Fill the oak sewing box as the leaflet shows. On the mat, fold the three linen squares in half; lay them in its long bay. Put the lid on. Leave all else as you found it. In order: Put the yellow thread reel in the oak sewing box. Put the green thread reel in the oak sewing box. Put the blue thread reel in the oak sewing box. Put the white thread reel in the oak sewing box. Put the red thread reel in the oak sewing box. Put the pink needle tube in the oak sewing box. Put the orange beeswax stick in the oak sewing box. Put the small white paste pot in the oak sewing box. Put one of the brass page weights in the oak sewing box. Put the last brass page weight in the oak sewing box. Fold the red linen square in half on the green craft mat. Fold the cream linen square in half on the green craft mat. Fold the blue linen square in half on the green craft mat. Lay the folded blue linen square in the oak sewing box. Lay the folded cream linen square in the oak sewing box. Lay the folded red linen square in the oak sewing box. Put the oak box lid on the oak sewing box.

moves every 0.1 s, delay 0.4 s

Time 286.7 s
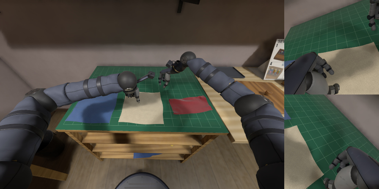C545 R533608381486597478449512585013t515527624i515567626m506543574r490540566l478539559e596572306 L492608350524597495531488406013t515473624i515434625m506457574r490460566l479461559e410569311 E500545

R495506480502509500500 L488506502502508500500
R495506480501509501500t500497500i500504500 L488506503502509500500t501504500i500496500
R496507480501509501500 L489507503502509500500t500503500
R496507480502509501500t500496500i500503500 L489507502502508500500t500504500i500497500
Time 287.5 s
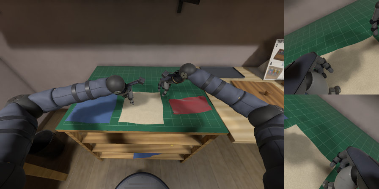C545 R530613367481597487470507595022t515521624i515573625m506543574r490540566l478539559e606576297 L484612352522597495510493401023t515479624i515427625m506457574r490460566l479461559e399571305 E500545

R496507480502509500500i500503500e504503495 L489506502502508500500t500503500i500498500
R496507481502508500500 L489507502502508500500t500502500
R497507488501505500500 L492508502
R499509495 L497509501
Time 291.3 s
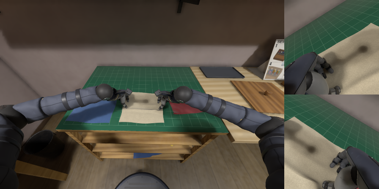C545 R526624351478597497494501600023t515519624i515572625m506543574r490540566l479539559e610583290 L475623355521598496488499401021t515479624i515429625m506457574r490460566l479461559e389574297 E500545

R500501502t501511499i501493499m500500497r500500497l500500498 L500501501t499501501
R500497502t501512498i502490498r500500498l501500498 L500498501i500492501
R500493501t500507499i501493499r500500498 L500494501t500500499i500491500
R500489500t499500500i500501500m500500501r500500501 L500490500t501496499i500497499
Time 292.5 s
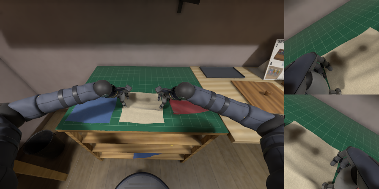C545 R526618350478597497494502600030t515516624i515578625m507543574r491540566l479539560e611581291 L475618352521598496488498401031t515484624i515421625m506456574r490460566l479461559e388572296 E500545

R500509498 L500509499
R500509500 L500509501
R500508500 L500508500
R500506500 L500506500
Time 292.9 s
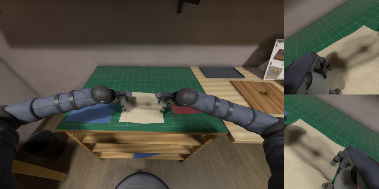C545 R525619342478597497494502600030t515515624i515579625m507543574r491540566l479539560e612582288 L476619345521598496488498401031t515485624i515422625m506456574r490460566l479461559e386573295 E500545

R500505500 L500504500
R500504500 L500503500
R500504500 L500504500
R500503500 L500504500
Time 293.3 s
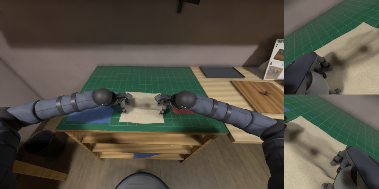C545 R525622342478597497494502600030t515515624i515579625m507543574r491540566l479539560e612583288 L476622345521598495488498401031t515485624i515422625m506456574r490460566l479461559e386575294 E500545

R500503500 L500504499
hold
Ri500500501
hold
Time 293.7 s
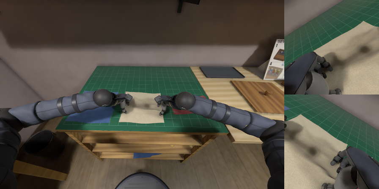C545 R525624342478597497494502600030t515515624i515578625m507543574r491540566l479539560e612584287 L476623345521598496488499401030t515485624i515422625m506456574r490460566l479461559e387575294 E500545

Rt500502500i500499501 Lt500499500
Rt500504500i500497500 Lt501497500i501503500
Rt501509499i501493499m500500498r499500498l500500498 Lt501492499i501508499m500500498r500500497l500500498
Rm500500497r500500497 Lt501490499i501510499m500500497l501500497
Rt500504499i500494499m500500497l500500497 Lm500500497r500500497
Rt500502500m500500497r500500497 Lt500491499i501512499m500500497r500500497l501499498
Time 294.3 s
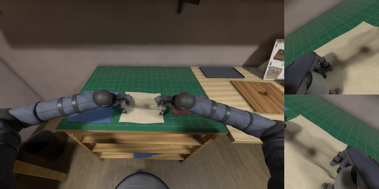C545 R525623343478597498494501600029t515517624i515578626m507543574r491540566l479539560e612584287 L476623346521598497488499401030t515484624i515422625m506456574r490460566l479461559e387576294 E500545

Rt500500501m500500497l500500498 Lt500496499i501509499m500500497r500500497l501500498
Rt500504500i501491499m500500497r500501498l500501498 Lt499506501i499499501m500500504r500500502l500501503
Rt500505499i501490499m500500497r500500497l501501498 Lt499507501i499497501r500500504l500501503
Rt500510498i501487498m500500497l501501498 Lr500500504
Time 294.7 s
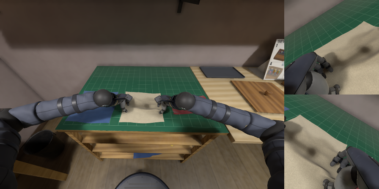C545 R525624343478597498494501600021t516524623i515576625m507543571r490540563l479539557e612584287 L476623346521598497488499401019t516475623i515426625m506456571r490460563l479461557e387576294 E500545

Rt500508499m500500497r500500497l500501498 Lt500501501l500500502
Rm500500497l500500498 Lt500497500i500502500l500500501
Rt500501500i500497500m500501498l500500498 Lt501492499i501507499m500500498r500500498l500499499
Rt500499501i500500501r499501499 Lt501489498i501510498m500500497r500500497l501500497
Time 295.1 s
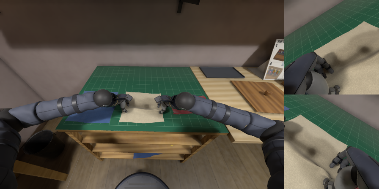C545 R525624343478597498494501600014t516527623i516569625m507543567r490540560l479540555e612585287 L476623345521598497488499401020t515478624i515429625m507457574r490460565l479461558e387576294 E500545

Rt499497501m500501501r499502500l500500501 Lt501492499i501509499m500500497l501500497
Ri499502501m500500503r500501502l500500502 Lt500498500i500505499m500500497r500500497l501500497
Rm500500504r500500503l500499503 Li500502500m500500497r500500497
Rm500500502 Lt499503501i499501500m500500497l500499498
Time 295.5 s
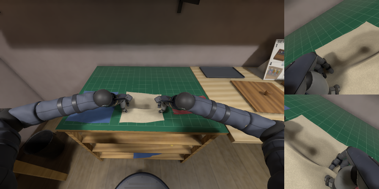C545 R525624342478597497494501600005t516533623i516562624m507544564r490541558l479541552e612585287 L476623346521598496488499401015t515474624i516430625m507456573r490460565l479461559e386576294 E500545

R500502500499500500500t499497501i499503501m500500502r500500502 L500501499i499500500r500499499l500499500e501496502
R500502501498500500500i499504501m500499506r500499505l501499504e499496503 L500498499m500500501r500499501
R500502502t500500501i500502501m499500507r500499505l501499505 L500496500498500501500t500502500l500500502
Rt500506499i500497500m499500503r500499502l501500502 L500496503498500500500t500502500i500499500m500500502r500500502
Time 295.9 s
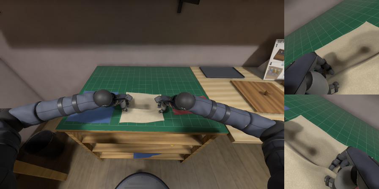C545 R525624342478597497494501600006t516532623i516562624m507544567r490541560l478540554e612585287 L476623346521598496488499401009t516469623i516434625m507456569r490460561l479461555e387576294 E500545

Rt501513497i501491498m500500498r500501498l500501498 L500498504497501500500t500506501i500494501m500501503r500500502l500500502
Rt502519494i503484495r500500497l501500497 L500500504497501500500t500507501m500501504r500500502l500500502
Rt502515495i503485495m500500497r500500497l501500497 L501501504t500505500m500500502r500500502
Rt500508497i501491497m500500497r500500497 L501501501i500498500m499499502r500500502l500500502
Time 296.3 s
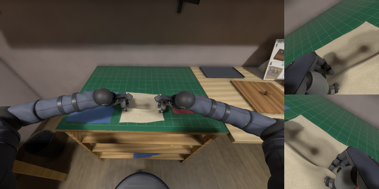C545 R525624343478597496494503600007t515531624i516562624m506543573r490540565l479539559e612583288 L476622345520598495488497401012t515472624i515434625m507457569r490459562l479460556e387574295 E500545

Rt500510496i501490496m500500497l500500498 L500502500
Rt500512496i501488496m500500497r500500497l500500498 L500503500r500500502l500501501
Ri502488495m500500497r500501497l500500498 L500503500
Ri502487495m500500497l500501498 L500503500i500501500
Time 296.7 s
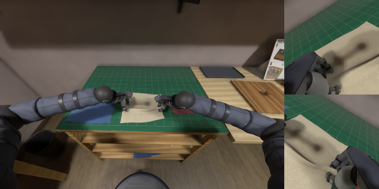C545 R525624343478597496494503600000t517541622i517556623m506543570r490540561l479539556e612583288 L476622347520598492487494401020t515478624i515428626m507457573r490459564l478460558e387573295 E500545

Rt501513495i502486495m500500497r500501498 L500504499499500501500t500497500i500503500r500500499
R500501500m500501498r499501498l500501499 L500504498498500501500t501492499i501508499m500500498r500500497l501500498
Rl500501499 L500504497t501487497i501513497m500500497
Rt501514494m500501499r499501499 Lt501483496i502519495m500500497r500500497l501499497
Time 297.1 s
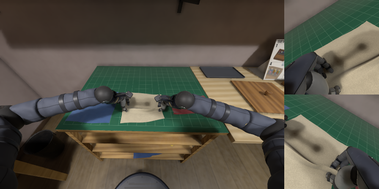C545 R525624343478597496494503600000t516541622i516556623m506543566r490541558l479539553e612583288 L476623347520598492487495401021t515478624i515428625m506457574r490459566l478461559e388574296 E500545

Ri503486494m500501499r500501499l500501499 L499504496t501485496i502518495m500500497r500500497
L499501497m500500497l500500498
L500500498t501494499i501506499m500500497r499500497l500500498
L500500498t500496500i500504500m500500497l500500498
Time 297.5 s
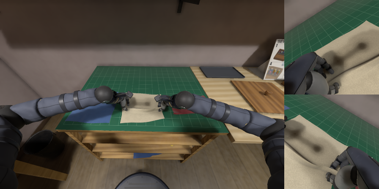C545 R525624343478597496494503600000t516541622i516555624m507544563r490542556l478541551e612583288 L476623346520598491487493401003t516466622i516439623m506457571r491459563l479461557e388574296 E500545

L500500498m500500497r500500497l500499498
L499500498m500500497r500499497l500499498
L500501497t500497499i500503499l500499498
L500501497t500499500i500501500m500499498r500499498l500499498
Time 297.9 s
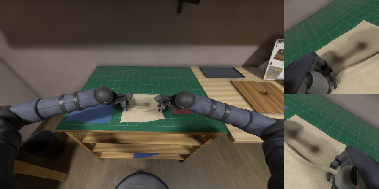C545 R525624343478597496494503600000t517541622i518555624m507545563r490543556l478542551e612583288 L476624345520598491487493401000t516460621i517446622m506457568r490459560l479460555e387574295 E500545

L499501498r500499499
L499501498t500500501i500500501
hold
Lt500501500m500500501l501500501
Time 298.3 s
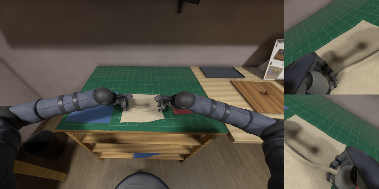C545 R525624343478597496494503600000t517541622i518555624m507545563r490543556l478542551e612583288 L476624344520598491487493401000t516460622i517446623m506457564r490459557l478459552e387574295 E500545

Lt500501500m500500502r500500502l501501502
Li500499501m500500503r500500503l501501503
Lt499502501i499498501m500500504r500501503l500501503
Li499497501m500501504r500501503l500501503
Lm500501504r500501503
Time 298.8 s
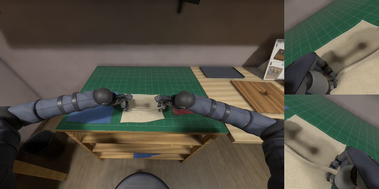C545 R525624343478597496494503600000t517541622i518555624m507545563r490543556l478542551e612583288 L476623344520598491487493401000t516462623i517445624m506456564r490458557l478458552e387574295 E500545

Lt500504501i499494501m500500503l500500502
Lm500500502r500500502l500500502
Li499493502m500500502r500500502
Li499492502m500500502r500500502l500500502
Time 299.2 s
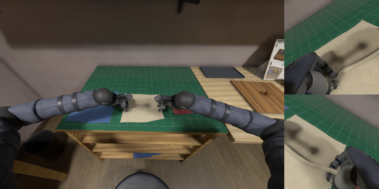C545 R525624343478597496494503600000t517541622i518555624m507545563r490543556l478542551e612583288 L476623344520598491487493401000t515464624i516444624m506456568r490459561l478460555e387574295 E500545

Li499492502m500500502r500500502
Li498491502m500500502r500500502
Li498490502m500500502
Ll501501501
Li498489503
hold
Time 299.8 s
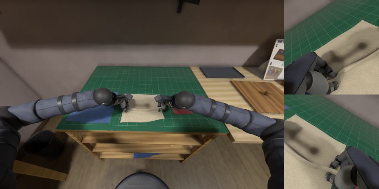C545 R525624343478597496494503600000t517541622i518555624m507545563r490543556l478542551e612583288 L476623344520598491487493401002t515467624i516443624m506457573r490459565l478460559e387574295 E500545

Li498489503
Li498488502
Li498487502
hold
Li498487503
hold
Li498486503
Rt500510496i500490496 Li498486502
Rt499504499i499496499
Rt500506498i500494498 Li498486502
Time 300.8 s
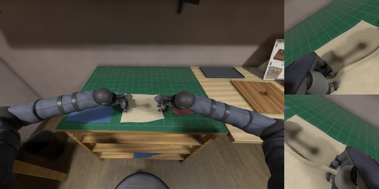C545 R525624343478597496494503600000t517541622i518555624m507545563r490543556l478542551e612583288 L476623343520598491487493401004t515467624i516441625m506456574r490459566l479461560e387574295 E500545

Rt500508497i501492497 Li498486502
Rt501510496i502490496
Rt501513495i502487495 L500504502501500500500
Rt501515494i502486494 L500504502502500500500i498486502
Ri502485494 L500504501503499500500
L501504502503499500500t500498500i498491502
L501504502502499500500t500494500i500503501
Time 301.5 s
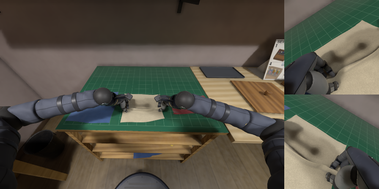C545 R525624343478597496494503600000t516541623i517555624m507545562r490543556l478542551e612583288 L476623344520598491487494401004t515467624i516440625m506456574r490459566l479461560e387574295 E500545

Li501505500
Lt500495500i501507500
Lt500495500i501507499
Lt500494500i501507499
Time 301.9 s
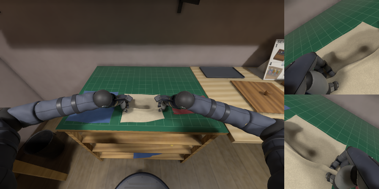C545 R525624343478597496494503600000t516541623i516555624m507545562r490543556l478542551e612583288 L476623344520598496487498401004t515467625i515439626m506456574r490459566l479461560e386575294 E500545

Lt500493500
L500505500t501493498i501508498
L500505500t502485494i503516494m500500497r500500498l500500498
Lt502477490i504524490r500500497
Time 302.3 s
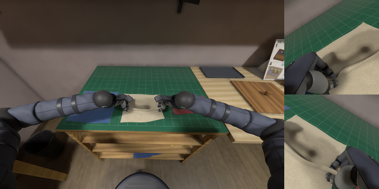C545 R525624343478597496494503600000t516541623i516555624m507545562r490543556l478542551e612583288 L476623344520598496488499401000t515462625i516445626m506457574r490459566l479461560e387575294 E500545

Lt502475490i504524490m500500497l501500497
Lm500500497r500500497
Lt502476490m500500497r500500497l501499497
Lm500500497
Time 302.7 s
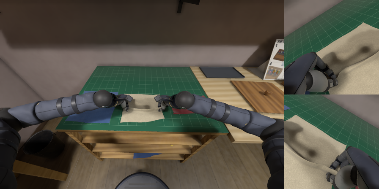C545 R525624343477597496494503600000t516541623i516555624m507545562r490543556l478542551e612583288 L476623344520598496488499401000t515460625i517447626m506456573r490459565l479461559e386575294 E500545

Lt503475490i504522490m500500497r499500497l500500498
Lm500500497l500500498
L499505501500500500500m500500497r500499497l500500498
Lm500500497l500499498
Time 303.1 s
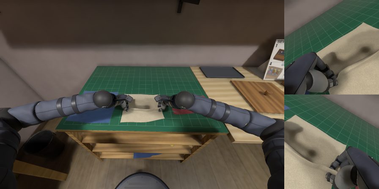C545 R525624343477597496494503600000t516541623i516555624m507545562r490543556l478542551e612583288 L476623344520598496488499401000t515461625i517449625m506456569r491459561l479460555e386575294 E500545

Lr500499498
Lm500499498r499499498l500499499
Ll500499499
L500505500m500499499r500499499
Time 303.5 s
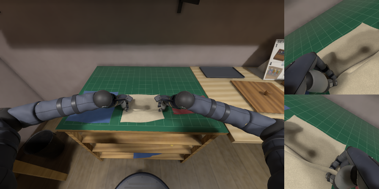C545 R525624343477597496494503600000t516541623i516555624m507545562r490543556l478542551e612583288 L476623344521598496488499401000t513461625i517449625m506456565r490459558l479460553e386575294 E500545

R500499501 L500503500r500499499
R500497501 L499501500
R500495501t501513495i502488495 L499499500
R500494500t500507498i501494498 L500497500
R500494500t500505499i501496499 L500495500
R500495500 L500494500
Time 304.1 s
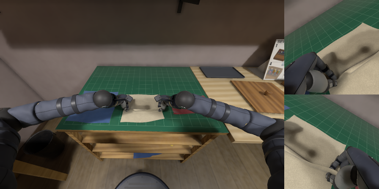C545 R525623342478597495494503600000t516541623i516555624m507545562r490543556l478542551e612583288 L476623344521598496488499401000t512462625i517450625m506455563r490457556l478459551e386575294 E500545

R500495500i501495498 L500494500
R500495500t500505498 L500495500
R500495500 L500495500
R500495499 L500495500
